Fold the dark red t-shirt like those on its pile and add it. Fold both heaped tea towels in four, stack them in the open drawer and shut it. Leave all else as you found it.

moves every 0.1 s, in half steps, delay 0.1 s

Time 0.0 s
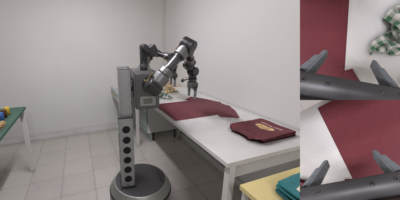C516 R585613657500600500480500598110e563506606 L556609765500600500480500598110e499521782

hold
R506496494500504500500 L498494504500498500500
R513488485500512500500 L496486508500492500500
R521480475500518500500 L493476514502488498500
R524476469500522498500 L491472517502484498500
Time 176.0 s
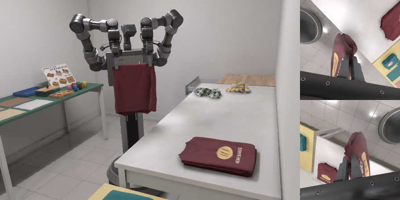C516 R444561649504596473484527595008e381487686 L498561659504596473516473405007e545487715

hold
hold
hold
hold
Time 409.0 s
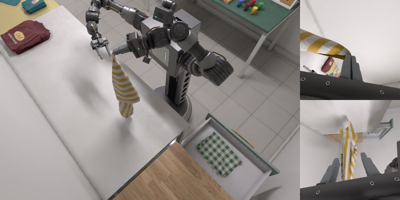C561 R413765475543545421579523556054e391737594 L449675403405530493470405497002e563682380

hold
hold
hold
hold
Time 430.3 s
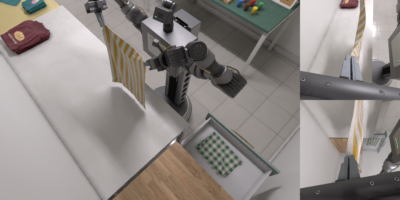C561 R423701476525574437571530564002e406688574 L483701407437567539570529565002e580696372

hold
hold
hold
hold
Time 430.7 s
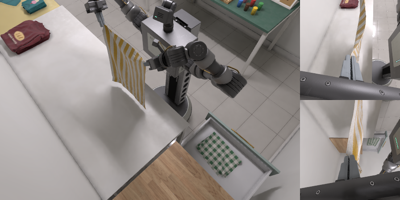C561 R423701476525574437571530564002e406688574 L483701407437567539570529565002e580696372

hold
hold
hold
hold
hold
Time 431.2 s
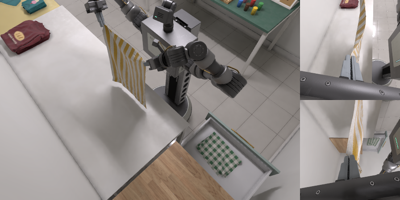C561 R423701476525574437571530564002e406688574 L483701407437567539570529565002e580696372

hold
hold
hold
hold
R519504519504500493500e504502512 L520502517504502495500
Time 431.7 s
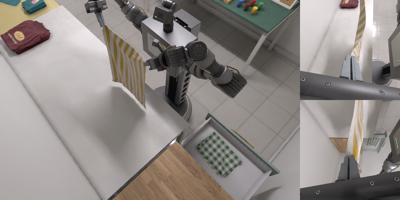C561 R423701476525574437571530564002e406688574 L483701407437567539570529565002e580696372

R536506537510500489500 L539506534510502491500
R542510544511500487500 L548510539510502489500
R538512538508500488500 L542514533510504491500
R523520525507500492500 L526518522507504492500
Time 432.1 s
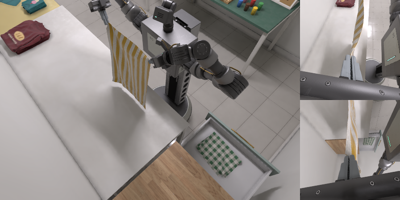C561 R429702482530575441573522565002e407689577 L490702413441568543572522565002e582697372

R509524511504500495500 L511524510
R492532493500500500500 L492532493500500500500
R479536480497500503500 L479536480497500503500
R471530473496500505500 L470530471496500505500
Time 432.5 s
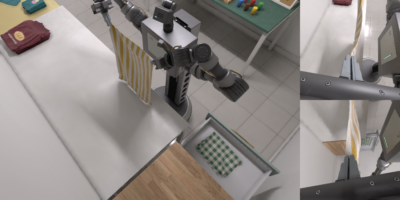C561 R429708482531575442574520565002e403694579 L491708413442568545574519565002e583702369

R464520469494500504500 L465520467496500505500
R459512465494500504500 L460514463496500505500e486496497
R456510460496500505500 L456510462496500505500
R453508459496500505500e496490473 L453508459496500505500
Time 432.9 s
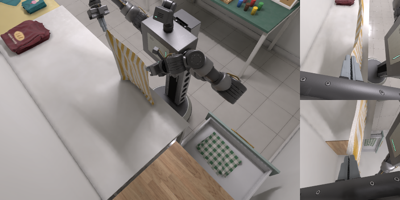C561 R422712476529574440573524564002e401694575 L483712406440567543573523564002e580702368

R451508456e496490473 L453508457496500505500
R451510456496500505500 L452510454494500504500
R453514457496500505500 L451512456494500504500
R453518459494500506500 L453518459494500504500
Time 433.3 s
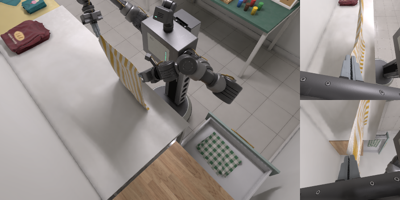C561 R413713468527574439572527564002e400693571 L474713399439567542573527563002e576701367

R453524459494500506500 L455524459496498507500
R455530459494502506500 L456532460496498507500
R456534460494502506500 L456534460494500506500
R458536461494500506500 L456538460494500506500
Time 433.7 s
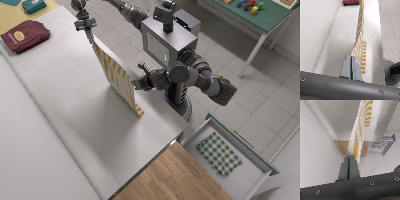C561 R404719460524573436571532563002e397694565 L465719391436566539571532563002e570702365

R458538463 L456538462496500507500
R457542464496500505500 L458540463496500505500
R458544463e486514478 L460542463497500503500
R462544464496500505500 L462544464497500503500
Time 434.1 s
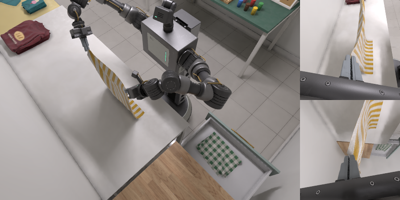C561 R395727452522572434570536562002e393698560 L456726383434565538570536561002e565705363

R461544466 L463546464496500505500
R463546466497500503500 L463546466
R463546466495502503500 L463546466497498503500e475514492
R463546466 L463546466e473512493
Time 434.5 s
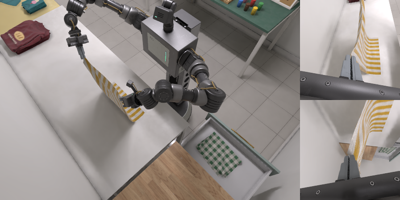C561 R387737445520571432569539561002e390702554 L448737375432564536569539561002e558709360

R462546468497500503500 L464544469497500503500
R464542469 L464544469
R464542469 L465542467
R467542468497500501500 L467542468499500502500
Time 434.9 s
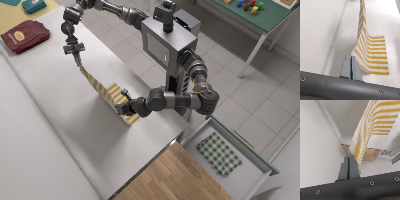C561 R380745439520570431568541561002e387706549 L441745370432564536569541560002e553711359

R466544470 L466542470
R467542472497502503500 L467542472497498503500
R467540472 L467540472
R469538473 L470538471
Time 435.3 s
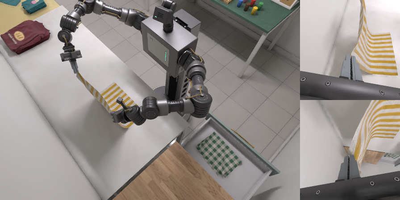C561 R372754432518569430568542560002e384712541 L433754363430563534568542560002e545716357

R471538473499500502500 L472538471
R471538473 L471538473499500502500
R473536474e498514470 L472538476
R472534476 L472536476497500501500
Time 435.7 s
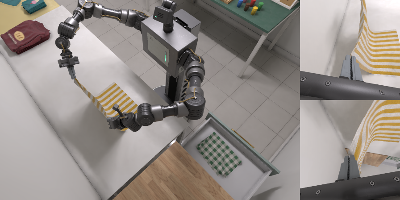C561 R366762427518569430568543560002e383715535 L428762358430563535568543560002e539720356

R475532479 L474532477
R475532479 L475532479
R477532480497500501500 L477530480
R477530480 L479530480
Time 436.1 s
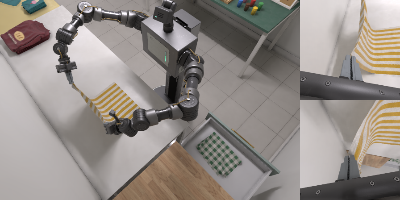C561 R361768423518569430568543560002e383719529 L422768353430563534568543559002e532724357

R480526483 L481526481
R489516490 L489516490
L497506497499500502500
hold
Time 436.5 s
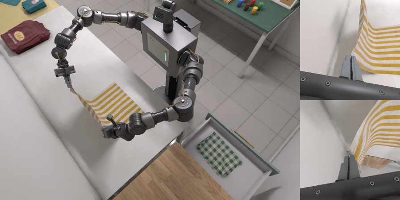C561 R359772420518569430568544560002e382722526 L420772351430563534568543559002e529726357

L502498501
hold
hold
hold
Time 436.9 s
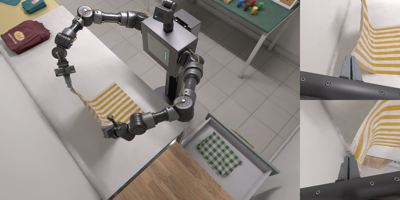C561 R359772420518569429568544559002e382722526 L420772351430562534567544559002e529726357

R500500500
hold
hold
hold
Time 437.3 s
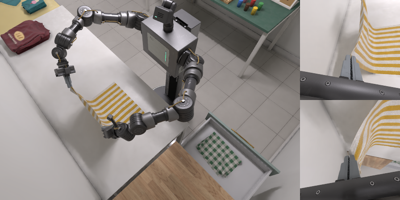C561 R359772420518569429568544559002e382722526 L420772351430562534567544559002e529726357

hold
hold
hold
hold
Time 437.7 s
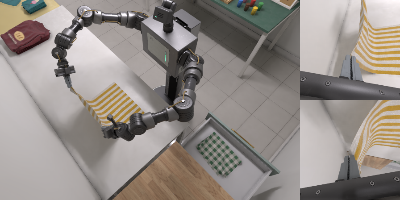C561 R359772420518569429568544559002e382722526 L420772351430562534567544559002e529726357

hold
hold
hold
R513500513502500501500 L512500515501500498500
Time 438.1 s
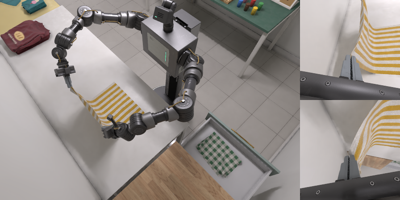C561 R359772420518569429568544559002e382722526 L420772351430562534567544559002e529726357

R527500526 L526500528
R536498537504502499500 L536498537499498496500
R539498541504502499500 L539498541
R539500541504500499500 L537498542499500496500
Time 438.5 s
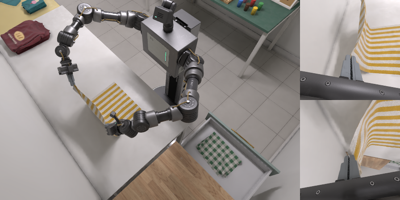C561 R365772426517570431568542560002e381720533 L426772357431564533568542560002e536725355

R537504540504500499500e500486542 L537504540500500494500
R537506540506502500500e501488540 L535508541
R539512541506502502500e501492540 L538512542499498496500
R538520542506502502500 L540520543499498496500
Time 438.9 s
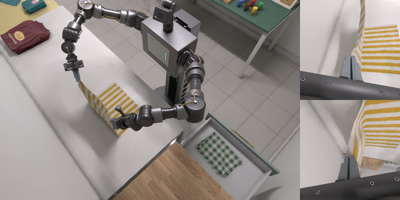C561 R372774434516573433569540560002e381719542 L433774365432566532569540561002e544724354

R538530542506502502500 L540528543499498496500e533502496
R538542544506502502500 L538542542499500496500
R538550544506502502500 L537550542499500496500
R538554544506502502500 L538556542499500496500
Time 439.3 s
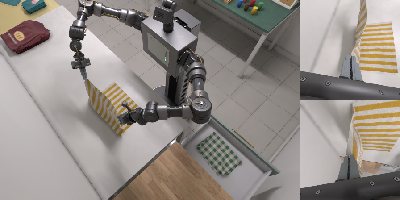C561 R380781442514575436569539560002e381721549 L441781373434569531569539561002e550726353

R538556544508502503500 L538556544497498495500
R537556542508502503500 L538556544497498495500
R537556542508502503500 L537556542497498495500
R535556541507502504500e498514518 L535556541497498495500
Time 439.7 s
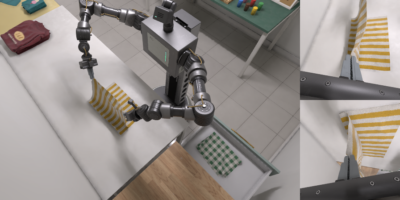C561 R387792451511579439570537561002e380725555 L448792382436571529569537561002e554731352

R535554541507502504500e499512516 L535554541497498495500
R535554541507502504500e499514510 L535554541495498496500
R533556541507504504500e497518509 L533556539495498496500
R532556538506504506500e496518505 L532556538495498496500e494516498
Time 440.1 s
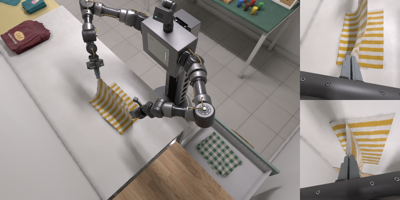C561 R394802458508581442570537562002e380727557 L454802389437573526569537561002e555734352

R528556535506504506500 L528556537496498494500
R526556534506502506500 L526556534494498494500
R525556532506502506500 L525556532493498496500
R522554529506504508500 L525554527495498496500
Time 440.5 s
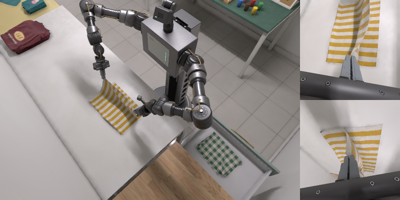C561 R400815466503584446570537561002e379732557 L461815397440577522570537561002e552739351

R521554526508504509500 L523554527495498496500
R520552523508504509500 L520554523492498497500
R518552521506504508500e494520473 L516552520492496497500
R516550520506504508500 L515550518492496497500
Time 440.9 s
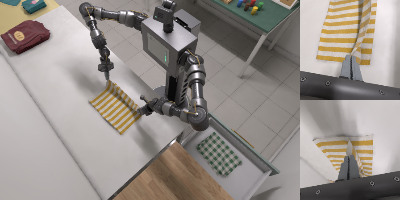C561 R403824470497586450569538561002e377736554 L464824401441579518570538561002e550744350

R515548518506504508500 L515548518492496497500e475526500
R514544515506504508500 L513544517492498497500
R511540512504504508500e496538480 L512540515494498498500
R506526508 L508526509496498499500
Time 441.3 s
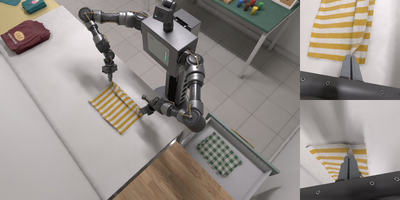C561 R407834473490588453569540561002e376742547 L467834404442581512569540560002e544751351

R503510505 L503510503
hold
hold
R500500500
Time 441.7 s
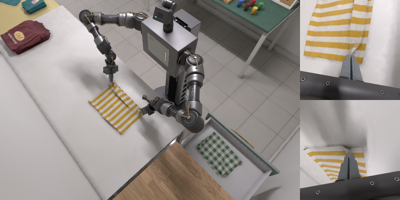C561 R407836474489588453569540560002e376744547 L468836405442581511568541561002e544752351

hold
R498492499 L499492497
R497476497498498499500 L497476497
R494462494499498497500 L494462494502502501500
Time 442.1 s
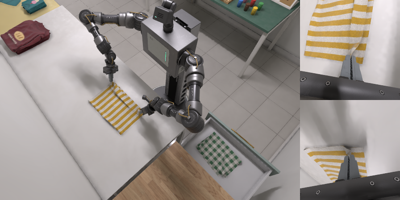C561 R406834474490588453569540560002e376743548 L467834404442581512568540561002e544751351

R492458491499498496500 L492456491
R491456489497498495500 L491456489504502499500
R489454488497498495500 L491454489
R487454487497498495500 L489454488504502501500e509460503
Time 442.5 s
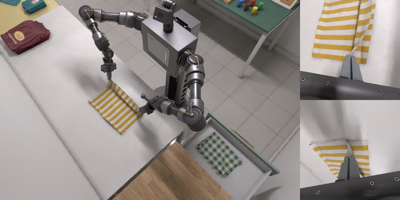C561 R405825472493587452569539561002e377737551 L466825402442580514569539561002e546744351

R487454487 L487452487504502501500
R486452485497498497500e507466511 L486452485504502501500
R484452484497498497500e508466515 L485452482504502501500
R483452482497498495500 L483452482
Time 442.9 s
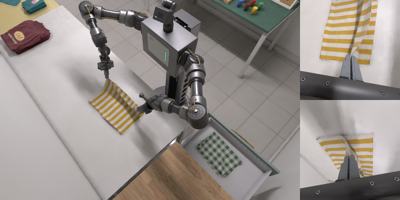C561 R402817469496587451569538561002e378732553 L463817400442580517570538561002e548738351

R483452482497498495500 L483452482504502501500
R480450478495498496500 L480450478503502503500
R478452478495498496500 L479452476505502504500
R475450475495498496500 L475450475
